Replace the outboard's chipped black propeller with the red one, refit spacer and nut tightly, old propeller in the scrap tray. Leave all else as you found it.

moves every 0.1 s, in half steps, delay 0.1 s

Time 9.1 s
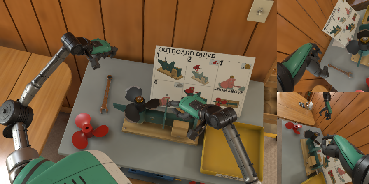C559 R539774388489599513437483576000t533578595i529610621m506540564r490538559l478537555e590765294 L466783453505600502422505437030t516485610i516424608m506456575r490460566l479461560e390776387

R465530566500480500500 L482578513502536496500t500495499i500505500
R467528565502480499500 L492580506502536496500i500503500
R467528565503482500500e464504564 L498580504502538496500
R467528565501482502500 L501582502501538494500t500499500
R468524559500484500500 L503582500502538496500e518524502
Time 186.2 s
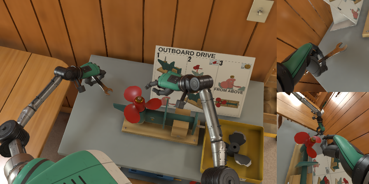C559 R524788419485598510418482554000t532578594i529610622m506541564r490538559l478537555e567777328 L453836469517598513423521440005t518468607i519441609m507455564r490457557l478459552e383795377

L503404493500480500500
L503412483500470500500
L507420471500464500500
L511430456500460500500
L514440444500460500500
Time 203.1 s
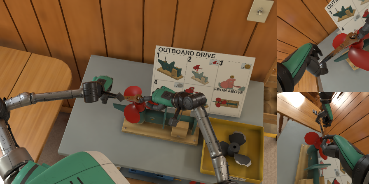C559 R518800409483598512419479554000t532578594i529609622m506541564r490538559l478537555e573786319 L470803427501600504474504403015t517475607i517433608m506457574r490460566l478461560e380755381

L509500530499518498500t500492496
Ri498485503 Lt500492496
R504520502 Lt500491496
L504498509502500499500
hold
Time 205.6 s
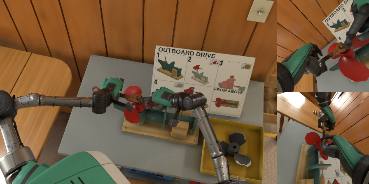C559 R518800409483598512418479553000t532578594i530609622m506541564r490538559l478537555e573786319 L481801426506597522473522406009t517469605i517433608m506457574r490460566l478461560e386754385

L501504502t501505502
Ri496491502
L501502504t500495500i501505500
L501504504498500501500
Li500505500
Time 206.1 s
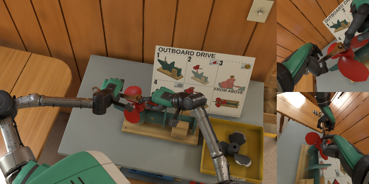C559 R518800409483598512418479553000t532578594i529609621m506541564r490538559l478537555e573786319 L481802426506597522473523406010t518471607i518436608m506457574r490460566l478461560e386754385

Ri496490503 L501504504t499502499i500505500
Li500505500
Ri496489503 Li501505500
L500502503i501505500
Ri496489504 Lt500498500i500502499
Ri496490504 Lt501495498i501503497m500500498r500500498l501500498
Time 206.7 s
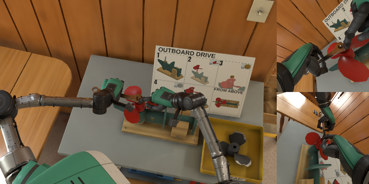C559 R518800409483598512418479553000t532578594i529609621m506541564r490538559l478537555e573786319 L481802426506598521473522406008t517472606i519443609m506457574r490460566l478461560e386754385

Lt501493498i501504496m500500497r500500497
Lt501495498m500500497l501500497
Ri496491503 Lt500496499i501507497m500500497r500500497
Lm500500497r500500497l501500497
Lt500497498m500500497
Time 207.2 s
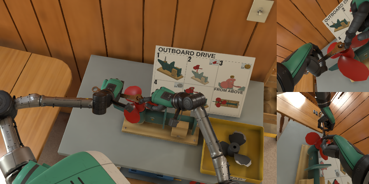C559 R518800409483598512418479553000t532578594i528609622m506541564r490538559l478537555e573786319 L481802426506598521473522406005t518468606i519441609m506456570r490460562l479461556e386754385

Ri497492502 Lm500500497r500500497l500500498
Lm500500497l500500498
hold
Lm500500497r500499498l500499498
R503514505
R503506505
R503496505 Lm500499499r500499499l500499499
R503486505
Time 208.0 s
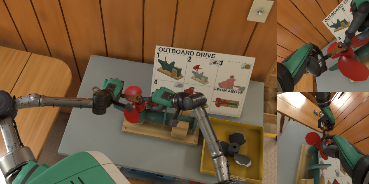C559 R518800409483598511418480553000t532578594i529610621m506541564r490538559l478537555e573785319 L481802426506598521473522406004t518468606i519441609m506456564r490459557l478460552e386754385

R506474508 L498500501
R509460516i499496501 L496498501i501508495r500499499l500499499
R517444525i502505498 L488498501
R528432529i503508498 L482498503
R540428508 L478496501
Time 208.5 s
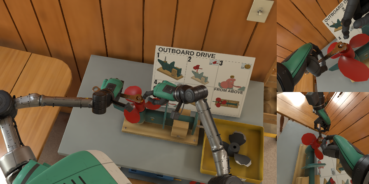C559 R520792412485598510418482554000t532578594i526602624m506541564r490538559l478537555e571780323 L481802427506598521472522406005t518468606i518441609m506455563r490458556l478458551e385754384

R552436473 L477492502
R562450439 L471484501
R563464419e553496436 L466470497
R561474413 L458466500498508501500
R558476413 L453472506498522501500
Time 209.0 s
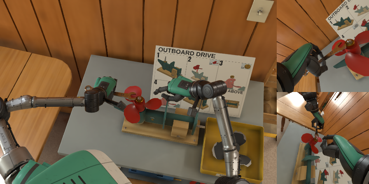C559 R534777404486598511418482554000t532578594i529609622m506541564r490538559l478537555e577775317 L474799427506598521473522406005t519468606i518441609m506455563r490458556l478458551e379755381

R552478417 L454486515498534501500
R548480425 L461500528500538500500
R543482436 L470512538500540500500
R538486446 L484522543498540501500
R531490457 L492526545498540501500
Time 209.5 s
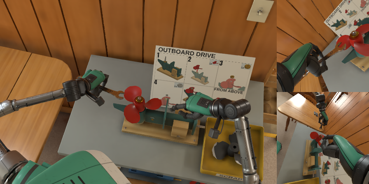C559 R547772384486598511418482554000t532578594i529609622m506541564r490538559l478537555e587775300 L463797432510598518448521417004t519468606i518441609m506455563r490458556l478458551e366759371

R523492467 L498530546498540501500
R512496479 L498530546500540500500e512498514
R505496489 L499530544500540500500t498498499i502509495r499499500
R500500497 L501530543500540500500
L504534541498540501500
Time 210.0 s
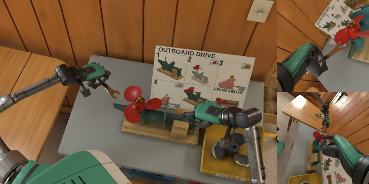C559 R552770376486598510418482554000t532578594i529609622m506541564r490538559l478537555e589775294 L462804444515598513422520440005t519468606i518441609m506455563r490457556l478458551e368760373

L505536538500540500500
L502538535500540500500
L501542529499540498500
L501546526500540500500
L502548520500540500500
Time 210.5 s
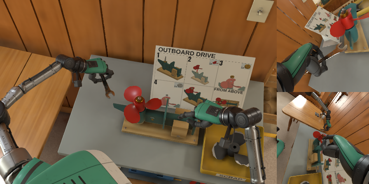C559 R552770377486598510418483554000t532578594i529609622m506541564r490538559l478537555e589775294 L463814453517598506406518471005t519468607i519441609m506455563r489457556l478458551e379764381

L503548518500540500500
L502550513500540500500
L500550510501540502500
L499560506501534502500e569528522
Re502494496 L500574503500522500500e562532515
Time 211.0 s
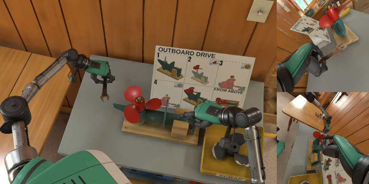C559 R552770377486598510418483554000t532578594i529609622m506541564r490538559l478537555e589775294 L464828457518598499402518505005t519468607i519441609m506455563r489457556l478458551e394773389

L500584500500512500500
L500584500
L500576500
L500564500
L500548500
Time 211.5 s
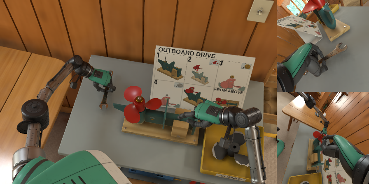C559 R552770377486598510418483554000t532578594i529609622m506541564r490538559l478537555e589774294 L464850457518598497403518516005t519468607i519441609m506455563r489457556l478458551e410784390

L499532498
L500518500
L500508500
hold
hold
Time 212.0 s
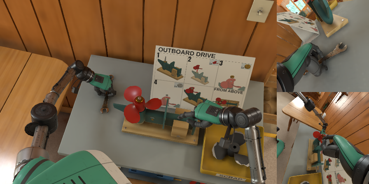C559 R552770376486598510418483554000t532578594i529609622m506541564r490538559l478537555e589774294 L464856457518598497403518516005t519468607i519441609m506455563r489457556l478458551e414787390

L499502498t498498499i501507496
L499502496498502501500t499499500i500502499
Lt500501500i500499500
Lt500502500i500499500
Lt500503500i500498500
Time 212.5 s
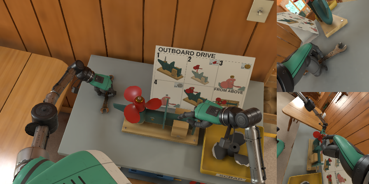C559 R552770376486598510418483554000t532578594i529609622m506541564r490538559l478537555e589774294 L464856457517598497403517517006t518469607i518441609m506455563r489457556l478458551e414787390

L499498498500498500500t501503501i500497500
L500486500500490500500t500506502i499493500m500500502r500501501l500501501
L498470501497480500500t499508500i499492499m500501506r500500503
L494452499496472498500t499504499i499495499m500500506r500501504l501502505
L490444497495466496500t499499498m500500506l501501503
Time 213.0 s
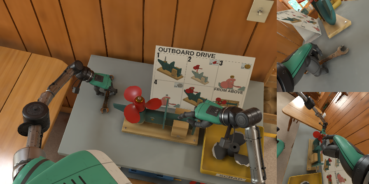C559 R552770377486598510418482554000t532578594i529609622m506541564r490538559l478537555e589774294 L464852457517598497402517508017t518477608i517433608m506456567r490457558l478459552e407785390

L484442494495464496500m500500505r500502506l501501506
L477444492495464496500m500501504
L470448489493464497500m500500503r500501504l501501504
L468450489493464497500l500500502
L468452489493462497500m500500501r500500501
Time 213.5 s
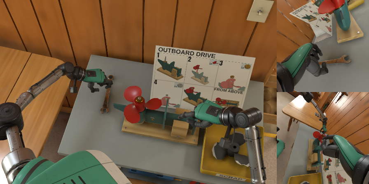C559 R552770377486598510418482554000t532578594i529609622m506541564r490538559l478537555e589774294 L458838455520598498405519475015t517474606i517432608m506456574r490460565l479461559e385777384

L468452489495462496500
L465452488495464496500
L465452488493464497500
L466452490493464497500
L466452490493464497500
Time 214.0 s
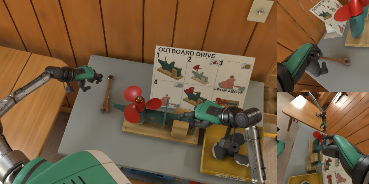C559 R552770376486598510418482554000t532578594i529609622m506541564r490538559l478537555e589774294 L450826453524597501419520445015t517474606i517432608m506457574r490459565l478461560e370770375

L465454488493464497500
L466452490493462497500
L466452490493462497500
L466452490493464497500
L470458492496466498500
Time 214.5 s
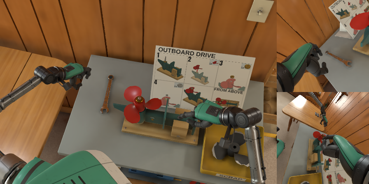C559 R552770376486598510418482554000t532578594i529609622m506541564r490538559l478537555e589774294 L441814450526597504442519421015t517474606i517432608m506457574r490459565l478461560e361766365

L475466493496472498500
L485480496497482500500
L493490497497494500500
hold
L500498500
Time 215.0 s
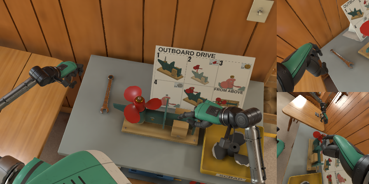C559 R552770376486598510418483554000t532578594i529609622m506541564r490538559l478537555e589774294 L436808449526596506456517412015t517474606i517432608m506457574r490459565l478461560e357766360

hold
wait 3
L500500497
hold
hold
hold
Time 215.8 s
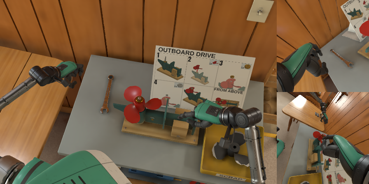C559 R552770377486598510418483554000t532578594i529609622m506541564r490538559l478537555e589774294 L436808448526596506456517412015t517474606i517432608m506457574r490459566l478461560e357766360

hold
hold
hold
hold
hold
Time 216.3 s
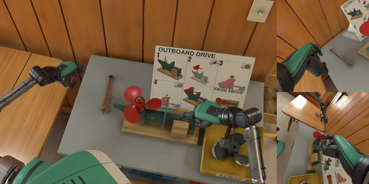C559 R552770376486598510418483554000t532578594i529609622m506541564r490538559l478537555e589774294 L436808448526596506456517412015t517474606i517432608m506457574r490459565l478461560e357766360

hold
hold
hold
hold
hold
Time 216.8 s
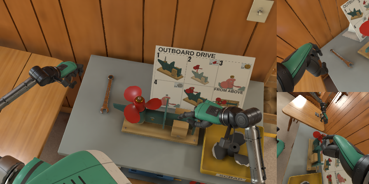C559 R552770376486598510418483554000t532578594i529609622m506541564r490538559l478537555e589774294 L436808448526596506456517412015t517474606i517432608m506457574r490459565l478461560e357766360

done
